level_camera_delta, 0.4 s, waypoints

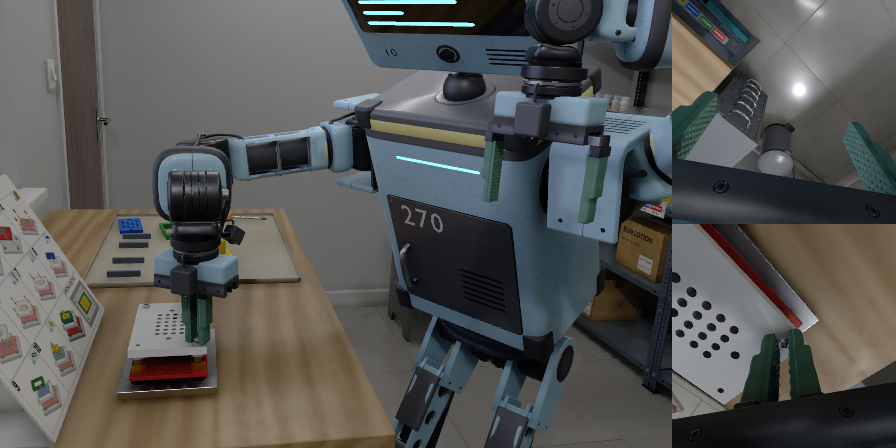R -184 405 841, 1 100 1, 96 0 -29, 10. L 239 154 705, 0 100 0, 70 0 -72, 110. Base. Camera 491, 1 26 96, 100 -5 0

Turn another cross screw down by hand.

R499500500500605501491 L500500500 B500500500
